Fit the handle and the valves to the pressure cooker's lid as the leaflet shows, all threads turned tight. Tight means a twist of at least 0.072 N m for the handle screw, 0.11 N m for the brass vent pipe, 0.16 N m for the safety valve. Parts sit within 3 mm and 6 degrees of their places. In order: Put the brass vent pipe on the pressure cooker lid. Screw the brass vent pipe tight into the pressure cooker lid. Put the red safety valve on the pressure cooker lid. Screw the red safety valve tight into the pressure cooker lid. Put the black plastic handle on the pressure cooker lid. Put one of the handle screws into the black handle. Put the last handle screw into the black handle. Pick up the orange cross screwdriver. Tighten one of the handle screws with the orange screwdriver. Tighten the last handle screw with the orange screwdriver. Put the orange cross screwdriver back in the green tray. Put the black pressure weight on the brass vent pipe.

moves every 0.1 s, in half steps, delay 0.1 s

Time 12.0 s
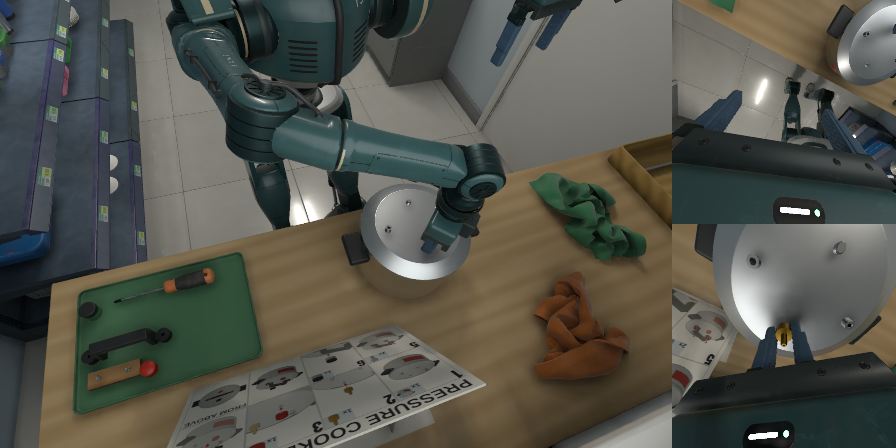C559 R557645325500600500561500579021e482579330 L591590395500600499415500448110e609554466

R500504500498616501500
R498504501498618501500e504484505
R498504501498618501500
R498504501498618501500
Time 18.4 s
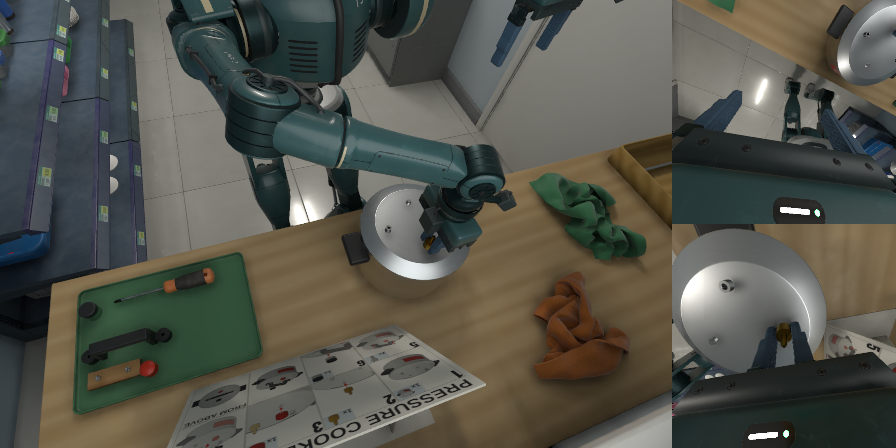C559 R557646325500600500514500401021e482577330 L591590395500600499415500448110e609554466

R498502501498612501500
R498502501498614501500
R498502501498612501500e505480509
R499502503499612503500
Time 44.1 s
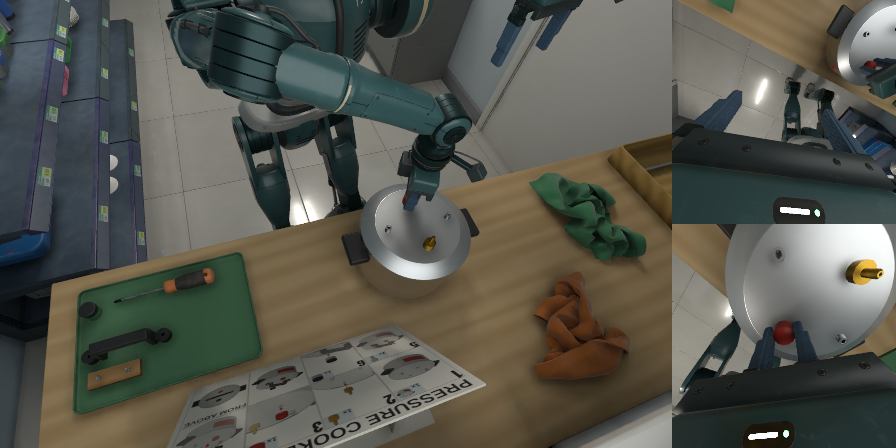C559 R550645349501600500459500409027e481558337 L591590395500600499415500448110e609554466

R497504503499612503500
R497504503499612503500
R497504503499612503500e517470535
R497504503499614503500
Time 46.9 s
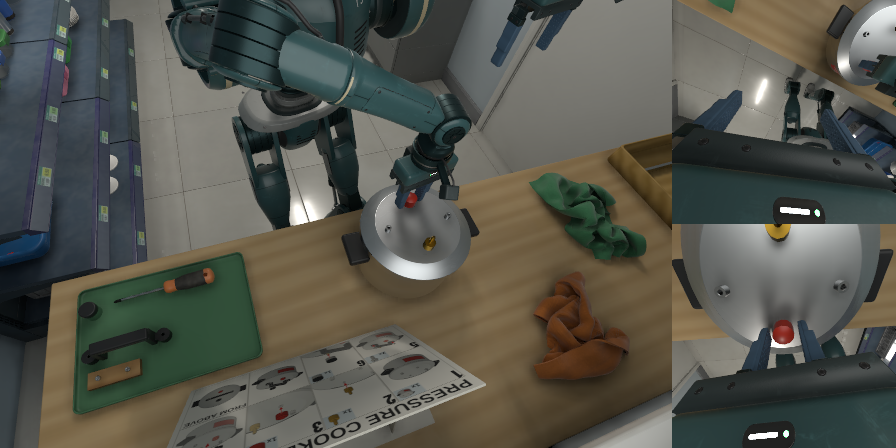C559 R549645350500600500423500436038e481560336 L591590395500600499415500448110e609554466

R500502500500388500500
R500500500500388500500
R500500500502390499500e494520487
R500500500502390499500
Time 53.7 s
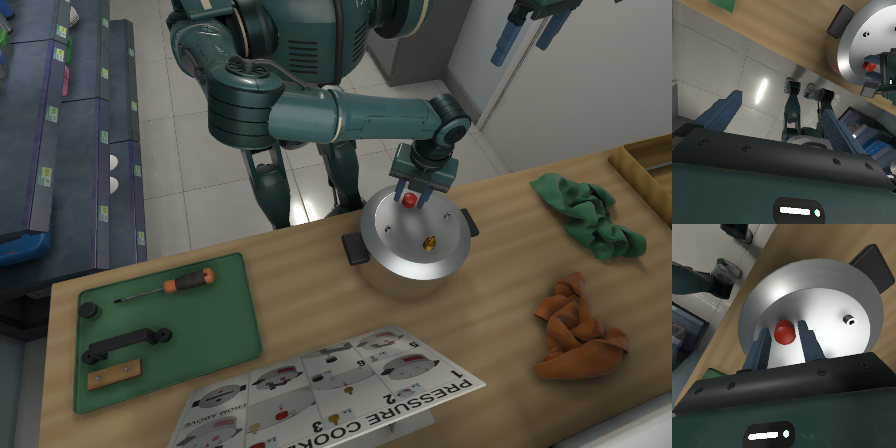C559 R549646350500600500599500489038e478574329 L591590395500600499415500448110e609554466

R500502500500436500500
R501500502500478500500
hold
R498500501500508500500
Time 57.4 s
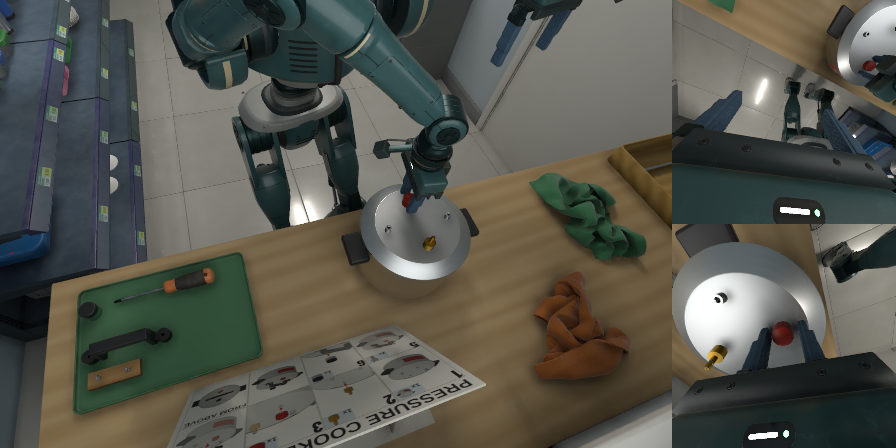C559 R549646350500600500476501597038e487548350 L591590395500600499415500448110e609554466

R499500498502392499500
R499500498500388500500
R500500500500388500500
R502500499502390499500
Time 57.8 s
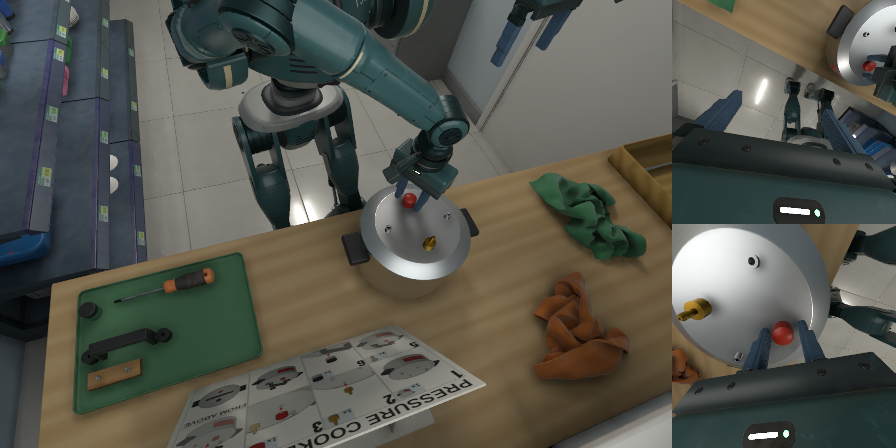C559 R549646350500600500413500549038e484553342 L591590395500600499415500448110e609554466

R502500499502388499500
R500500500500388500500
R500500500500388500500
R500502500502388499500e493522483
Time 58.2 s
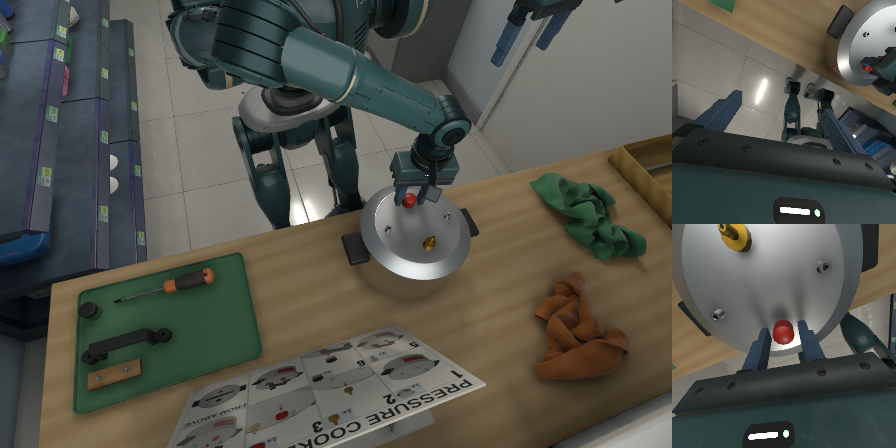C559 R549646350500600500406500466038e481560337 L591590395500600499415500448110e609554466

R499500498502390499500
R500500500500390500500
R500500500500388500500
R500500500502388499500
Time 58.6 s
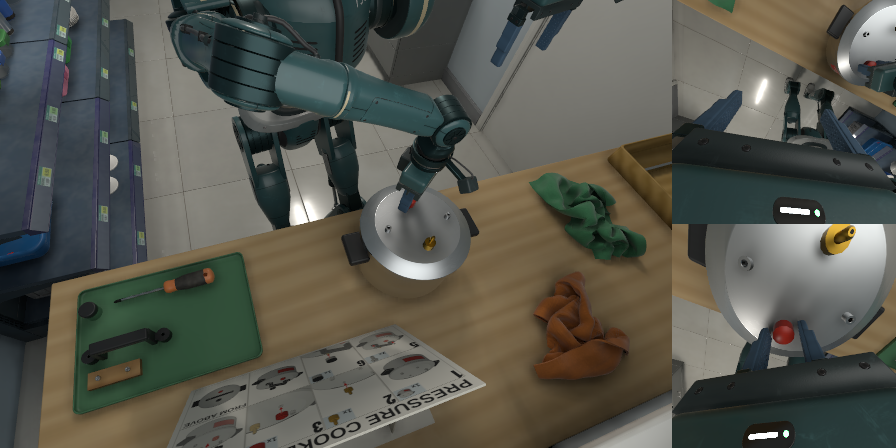C559 R549646350500600500463500407038e480565333 L591590395500600499415500448110e609554466

R500500500502388499500
R500500500500388500500e497518490
R500500500500388500500
R500502500502388499500
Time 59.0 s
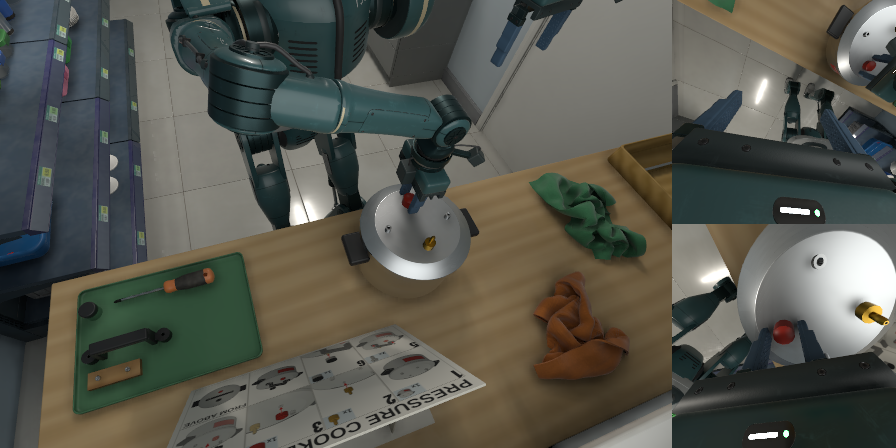C559 R549646350500600499547500412038e479570330 L591590395500600499415500448110e609554466

R500502500502388499500
R500500500500388500500e498514494
R500500500500388500500
R500500500501396502462
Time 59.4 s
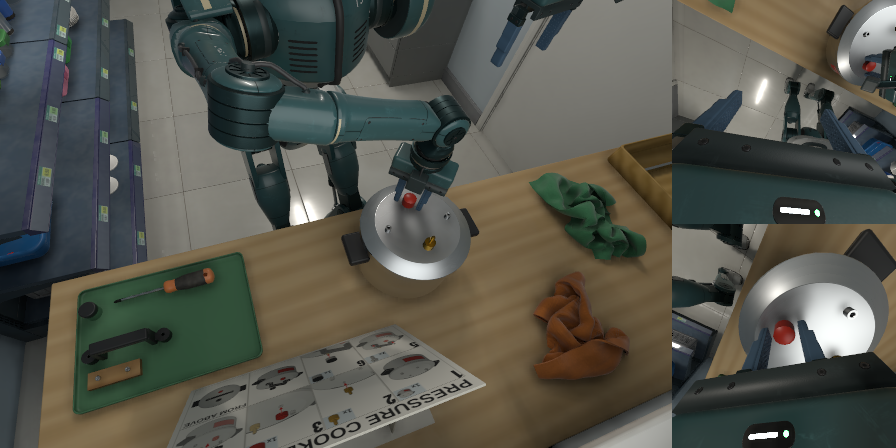C559 R549646350500600500597500478038e478574329 L591590395500600499415500448110e609554466

R500500500501436502500
R500500500500478500500
hold
R498500501500508500500
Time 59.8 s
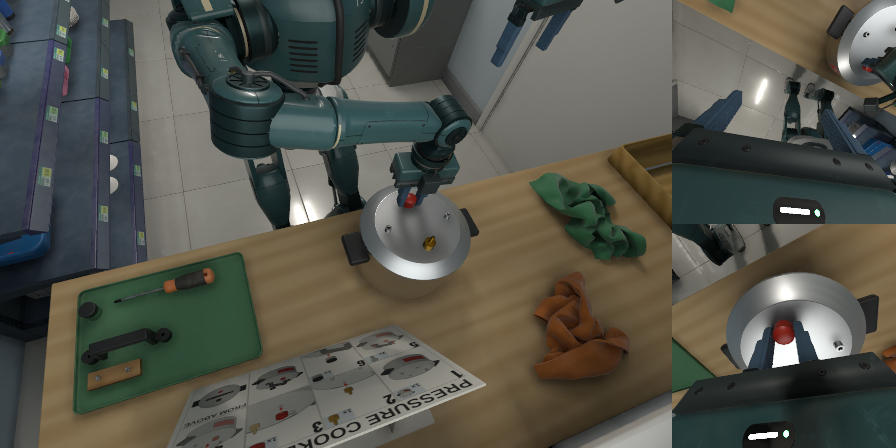C559 R549646350500600500599500517027e478576328 L591590395500600499415500448110e609554466

R498500501500550500500
R498500501500592500500e502484506
R498500501500610500500
R500500500500616500500
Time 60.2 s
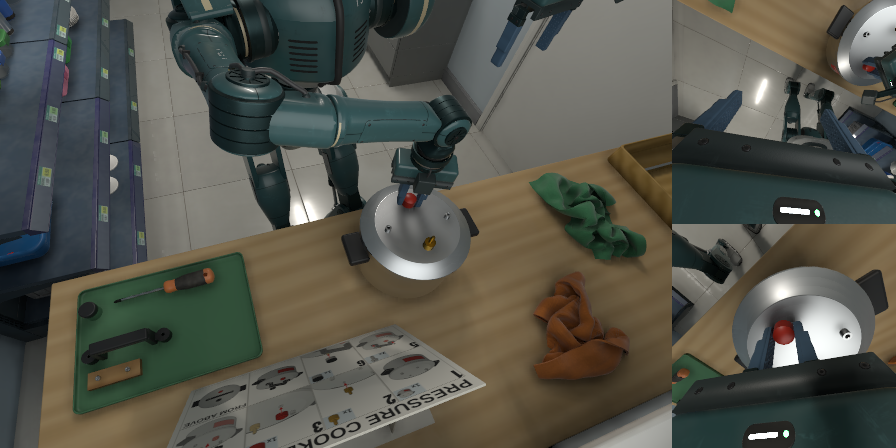C559 R549646350500600500596500471027e478573329 L591590395500600499415500448110e609554466

R500500500498616501500e503476510
R500500500498614501500
R500500500498614501500
R500500500498614501500
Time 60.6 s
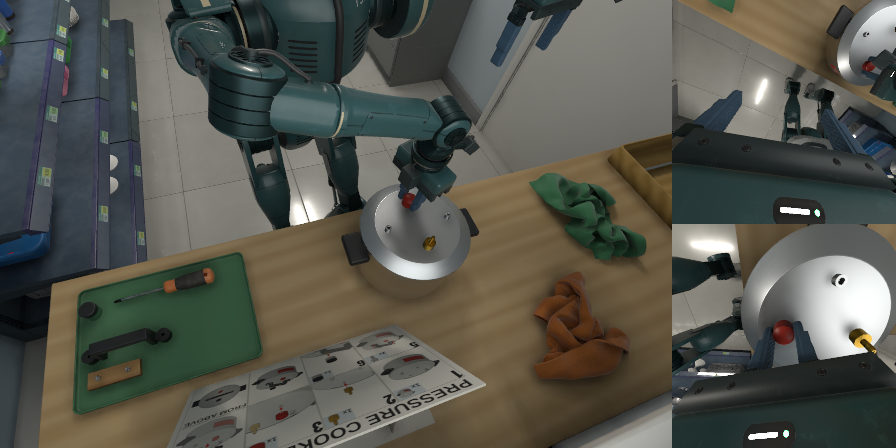C559 R549646350500600501539501408027e479569331 L591590395500600499415500448110e609554466

R500500500498612501500e507472515
R500500500498614501500
R500500500498614501500
R500500500498612501500
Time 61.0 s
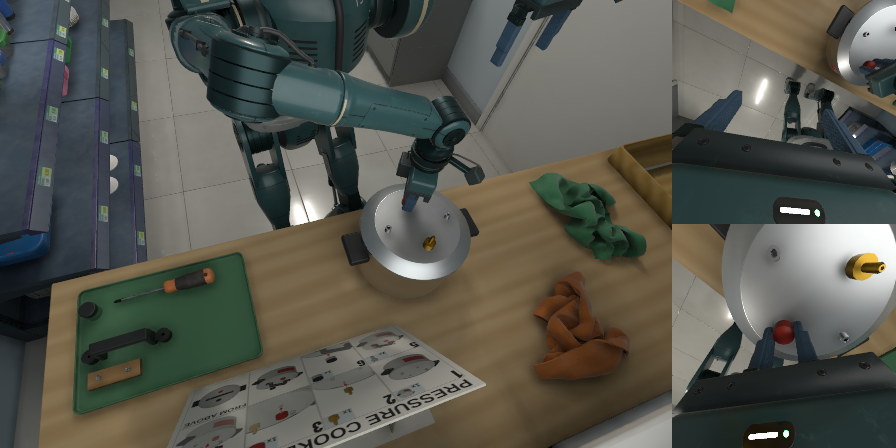C559 R549646350501600501455501411027e480564334 L591590395500600499415500448110e609554466

R500500500499614503500
R500500500499614503500e514470525
R498500501497612503500
R498500501497608503500
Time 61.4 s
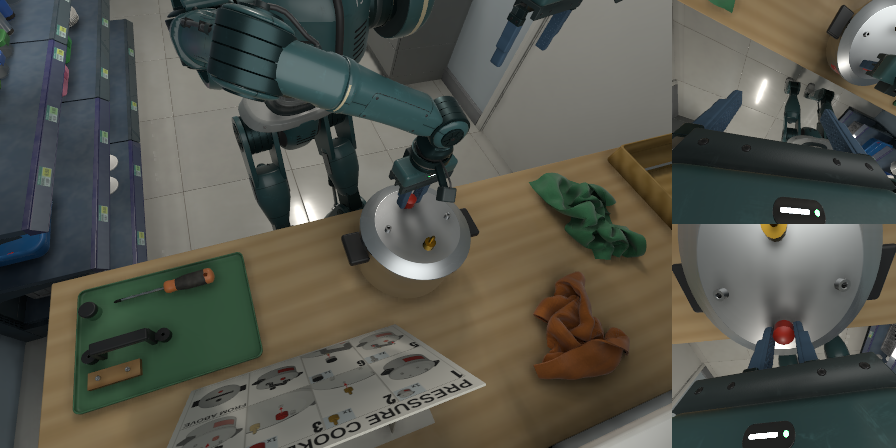C559 R549646350501600501403501476027e482558338 L591590395500600499415500448110e609554466

R498500501499592503500
R498500501501576502500
R498500501501570502500
R498500501501568502500
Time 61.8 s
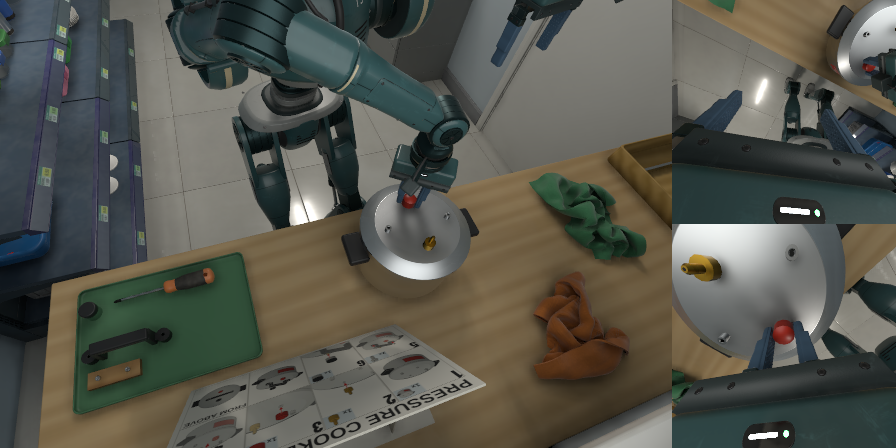C559 R549646350501600500409501540027e484553342 L591590395500600499415500448110e609554466

R498500501501570502500
R496500499501566502500
R496500499501542502500
hold
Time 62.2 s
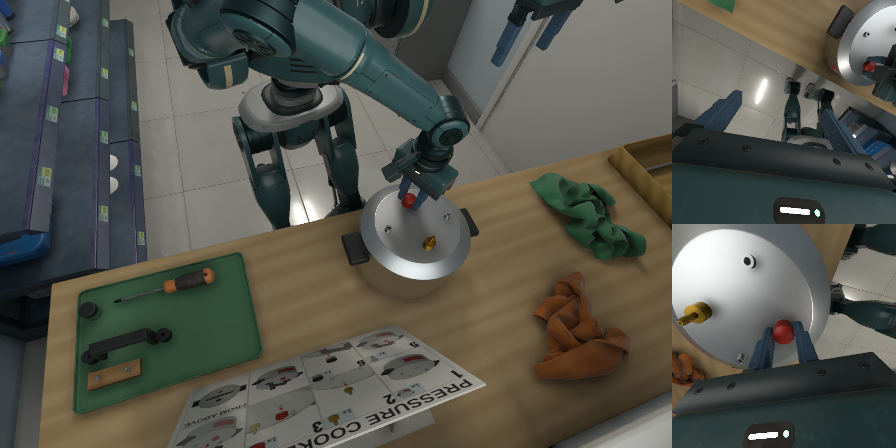C559 R549646349501600500436501577027e485551346 L591590395500600499415500448110e609554466

hold
R499500503
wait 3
R499500503500502500511
hold
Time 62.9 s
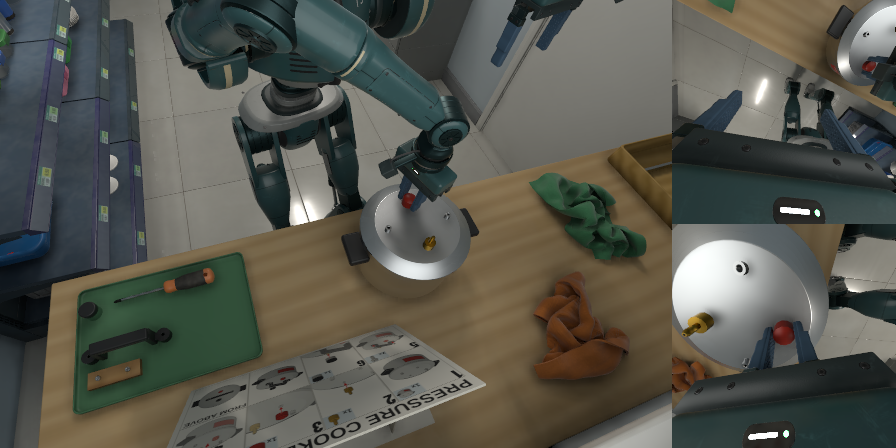C559 R549646349500600500438500579027e485551346 L591590395500600499415500448110e609554466

hold
hold
R500488500
R500464500
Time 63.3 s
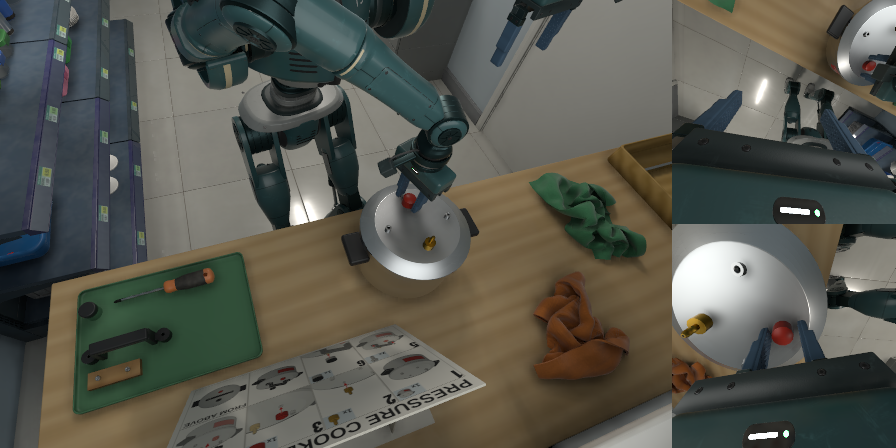C559 R549646350500600500439500579038e485550346 L591590395500600499415500448110e609554466

R485448492500490500500
R457446478500474500497
R431466465500458500500
R415498455501446502500
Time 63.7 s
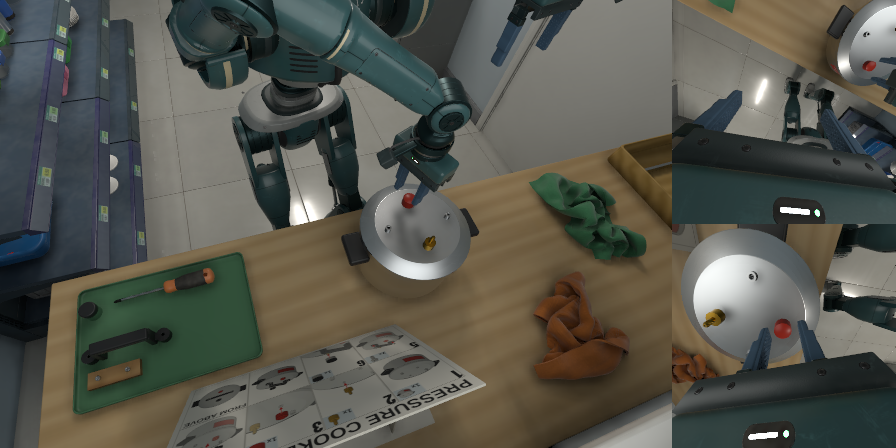C559 R543635346501600500429501570035e473545343 L591590395500600499415500448110e609554466

R408518453501442502500e411518450
R406524452502440499500e401536443
R406524452502440499500e393550445
R406524452500440500500e392562454
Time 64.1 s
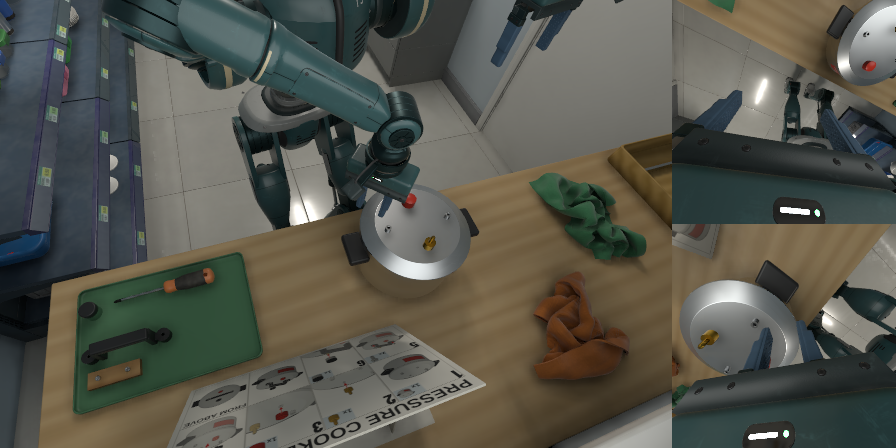C559 R522639335501600500405500532035e451552331 L591590395500600499415500448110e609554466

R407524451498440501500e392560468
R407522451500442500500e394560481
R406522452500442500500e395560493
R406524452500440500500e399560504
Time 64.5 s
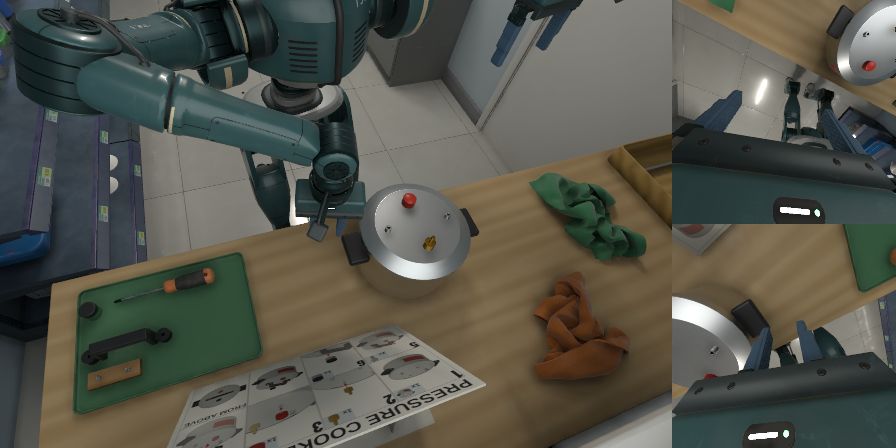C559 R502644324501600500401501488035e426566326 L591590395500600499415500448110e609554466

R406524452501440502500e404562513
R406522452501440502500
R407522451500440500500
R407524451498440501500e425550534
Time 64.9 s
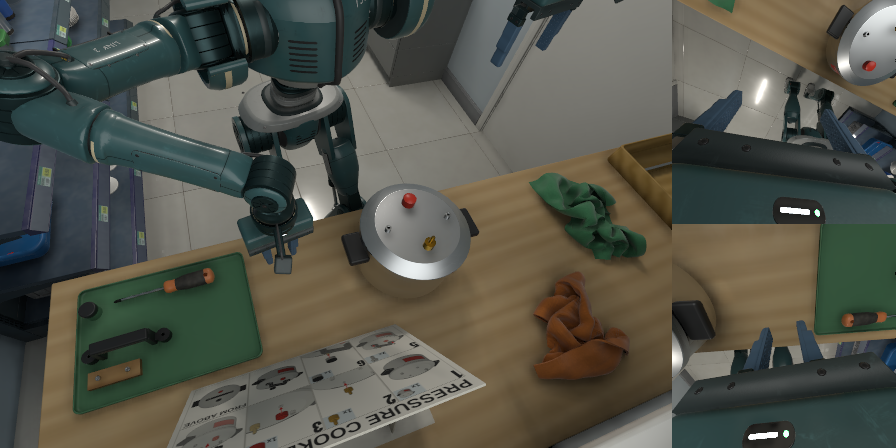C559 R480649313500600501417500445035e406578331 L591590395500600499415500448110e609554466

R406524452498440501500e430544538
R405522450500440500500
R407522449500438500500
R407524451500438500500
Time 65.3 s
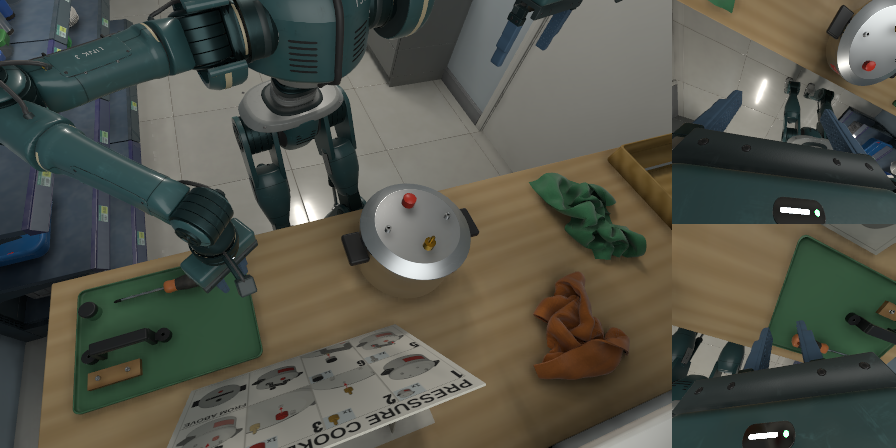C559 R459654302500600500449500414035e392587340 L591590395500600499415500448110e609554466

R407522451500440500500
R407522451500440500500
R407522451500440500500
R407524451500440500500
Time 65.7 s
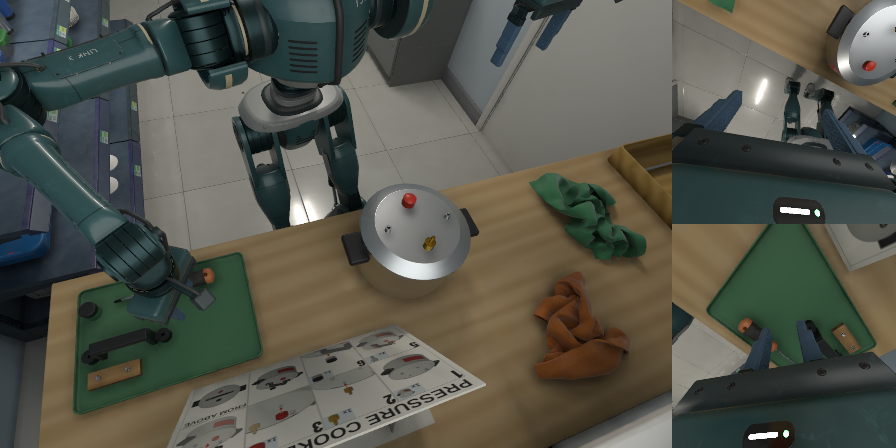C559 R438659291501600500493500400035e386591346 L591590395500600499415500448110e609554466

R417520456500446500500
R431516465500454500500
R455510476498468501500
R480506489
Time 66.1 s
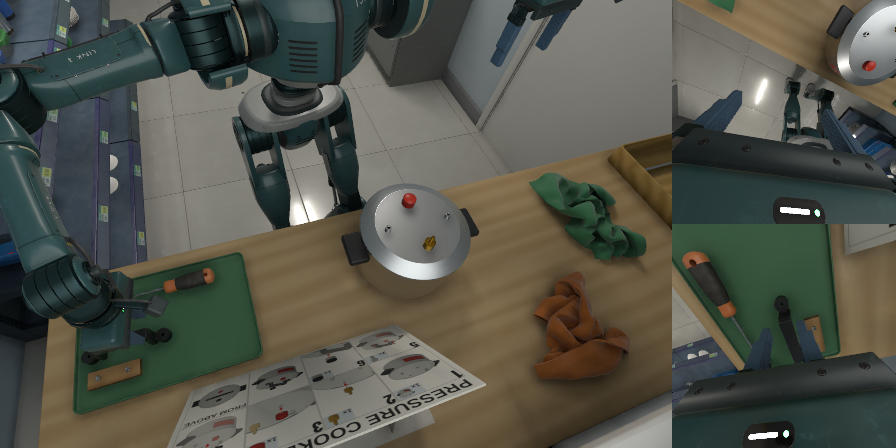C559 R421663282501600500530500405035e385593347 L591590395500600499415500448110e609554466

hold
hold
hold
hold
hold
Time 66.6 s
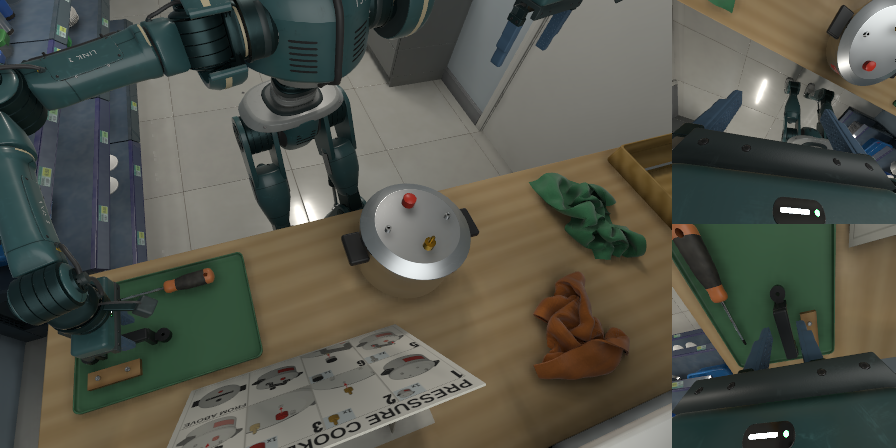C559 R420664281500600500533500406035e385593347 L591590395500600499415500448110e609554466

hold
R491522499
R482546497500498500500
R480552496
R482542495
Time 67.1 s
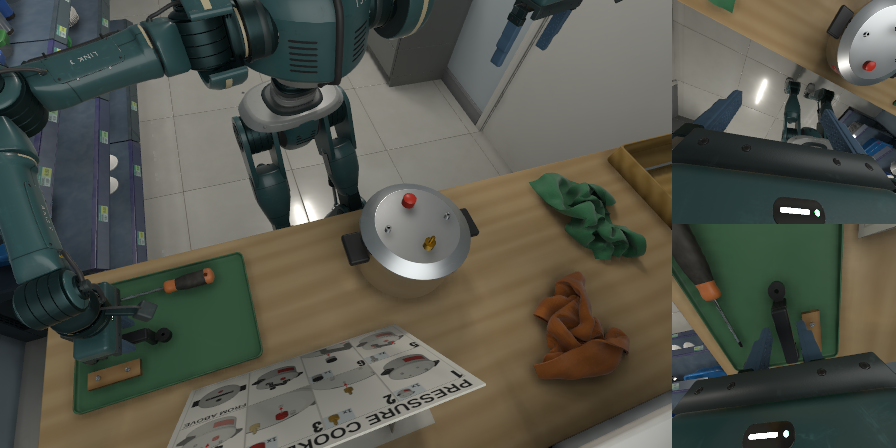C559 R417672281500600500534500406035e386593346 L591590395500600499415500448110e609554466

R489524497
hold
hold
hold
R500500500500500500465
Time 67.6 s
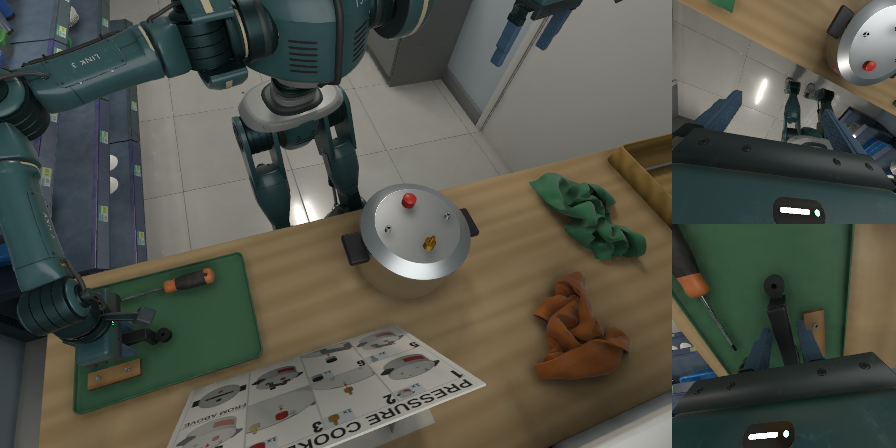C559 R415675280500600500534500406035e386594346 L591590395500600499415500448110e609554466

hold
hold
hold
hold
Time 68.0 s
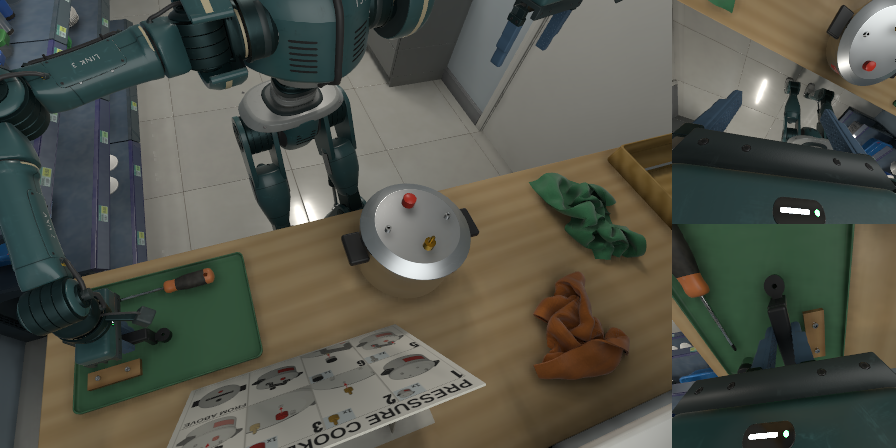C559 R415675280500600500534500406021e386594346 L591590395500600499415500448110e609554466

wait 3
R503476501
R512452505
R545446517
R578452530
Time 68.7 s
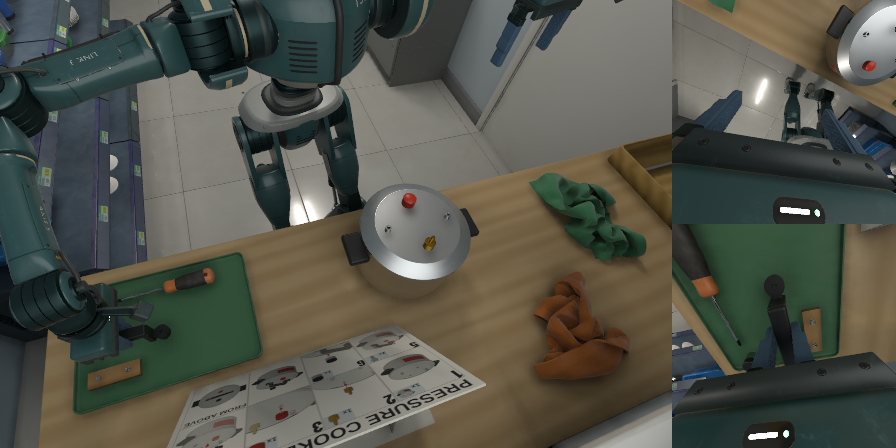C559 R420667282500600499534499406021e385593347 L591590395500600499415500448110e609554466

R593458538501502502500
R598462541
R600464540
R600464540
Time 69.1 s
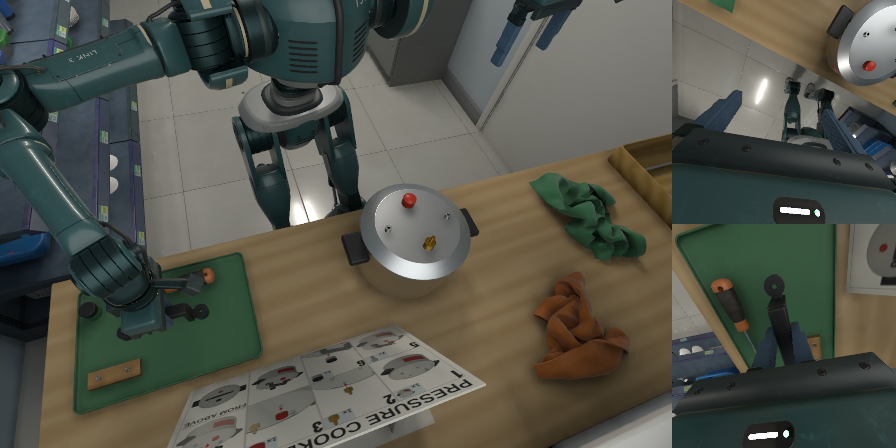C559 R441658291499600500533500406021e388591344 L591590395500600499415500448110e609554466

R600464540
R600464540500502500500
R600466540e547470462
R600466540
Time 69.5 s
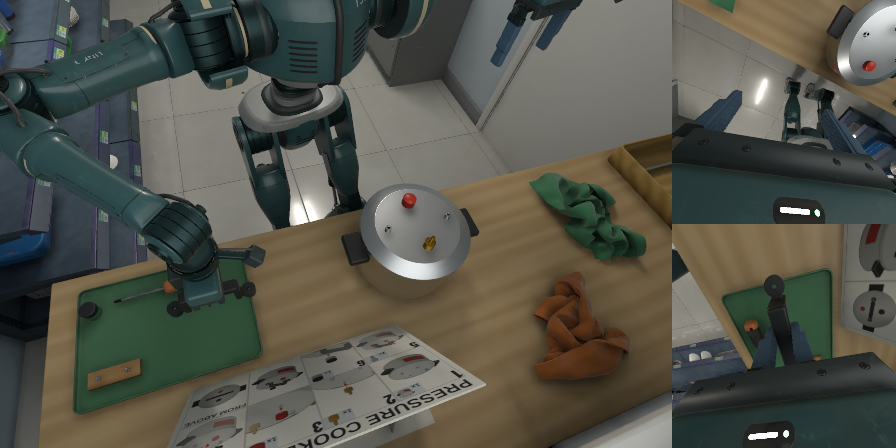C559 R464650300499600500532500405021e397586335 L591590395500600499415500448110e609554466

R600464540
R600464540499502498500
R598466541
R598464541
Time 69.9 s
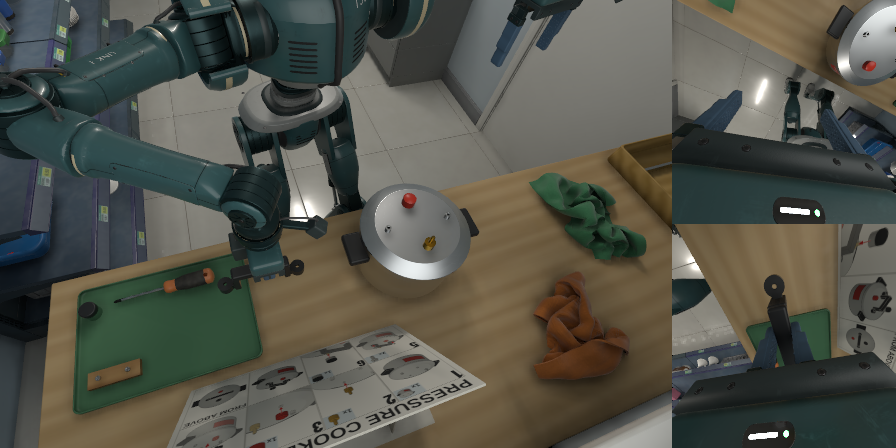C559 R486642310500600500531500405021e413580327 L591590395500600499415500448110e609554466

R600464540e586468473
R600464540e592464480
R600464538500502500500
R600464538
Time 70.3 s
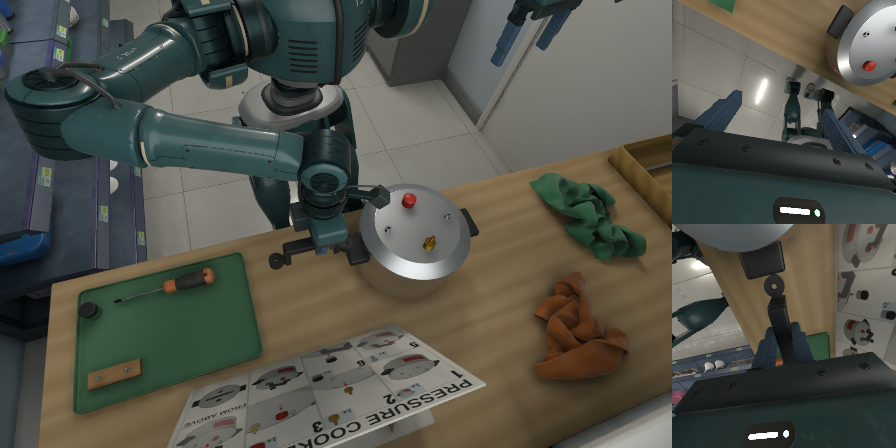C559 R509634319499600500530500405021e433573322 L591590395500600499415500448110e609554466

R600466540
R600466540
R600464540e597476516
R600464540499502498500e598474524
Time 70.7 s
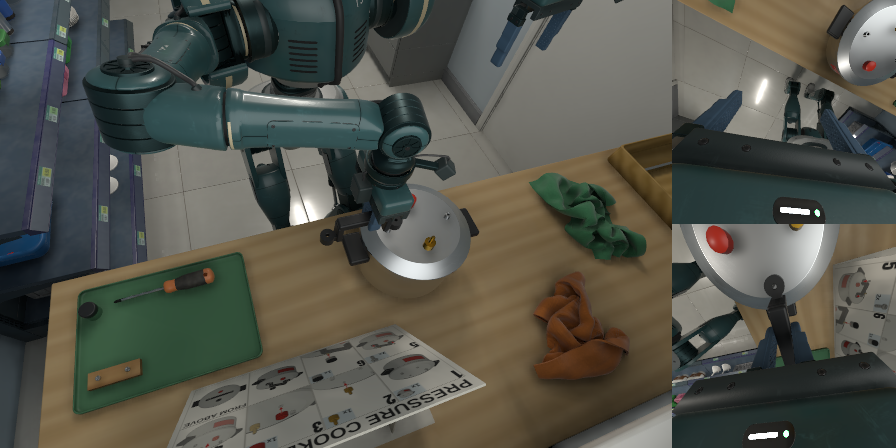C559 R531627329499600500530500405021e456568324 L591590395500600500415500448110e609554466

R600466540
R598474539
R579500532
R558528524
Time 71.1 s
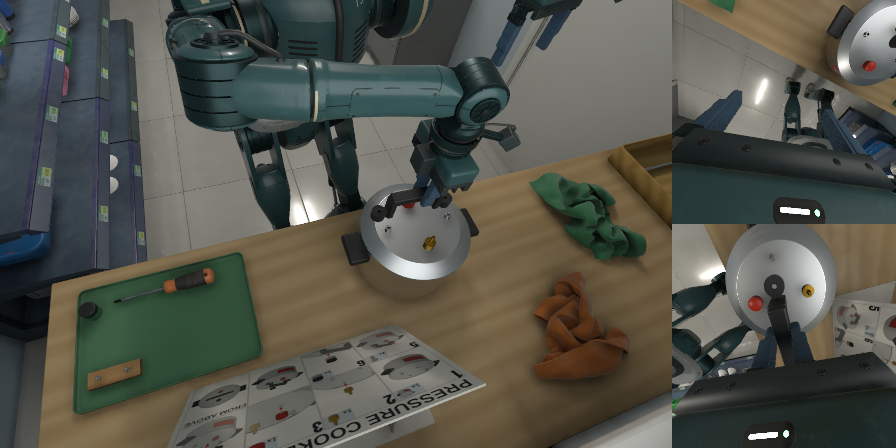C559 R552622337500600500529500404021e476566331 L591590395500600499415500448110e609554466

R531544511
R511544503
R502526499500502500500
hold
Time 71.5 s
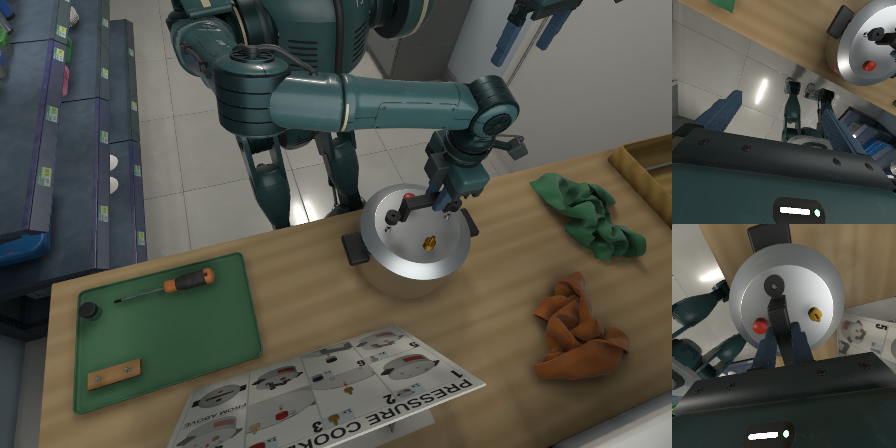C559 R556630339500600500529500404021e481571331 L591590395500600499415500448110e609554466

R500500500500500500500
hold
hold
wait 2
R499514498
